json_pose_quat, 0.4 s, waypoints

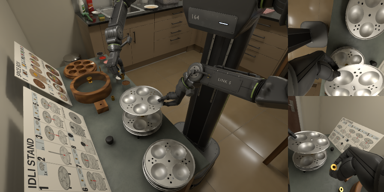R 383 -260 185, -13 38 -91, 94 34 0, 7, tips 12 24 104, 13 49 105, 6 38 52, -9 36 47, -18 35 43. L 362 -21 156, 61 -72 -34, 31 -17 93, 0, tips 10 -34 104, 15 -43 103, 6 -45 103, -8 -32 49, -18 -35 43. Base. Camera 746 297 632, -50 -55 -67, -72 69 -2
{"right": {"position": [0.383, -0.260, 0.185], "rotation": [0.169, -0.562, -0.801, -0.121], "gripper": 0.007, "thumb": [0.012, 0.024, 0.104], "index": [0.013, 0.049, 0.105], "middle": [0.006, 0.038, 0.052], "ring": [-0.009, 0.036, 0.047], "little": [-0.018, 0.035, 0.043]}, "left": {"position": [0.362, -0.021, 0.156], "rotation": [0.552, 0.748, 0.330, 0.163], "gripper": 0.000, "thumb": [0.010, -0.034, 0.104], "index": [0.015, -0.043, 0.103], "middle": [0.006, -0.045, 0.103], "ring": [-0.008, -0.032, 0.049], "little": [-0.018, -0.035, 0.043]}, "base": [0.000, 0.000, 0.000]}

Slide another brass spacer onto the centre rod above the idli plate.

{"right": {"gripper": 0.000, "thumb": [0.014, 0.037, 0.101], "index": [0.016, 0.036, 0.101], "little": [-0.018, 0.035, 0.042]}, "left": {"position": [0.354, -0.029, 0.140], "rotation": [0.542, 0.721, 0.385, 0.197], "thumb": [0.015, -0.064, 0.087], "index": [0.016, -0.032, 0.097], "middle": [0.004, -0.034, 0.097], "ring": [-0.009, -0.031, 0.049]}}
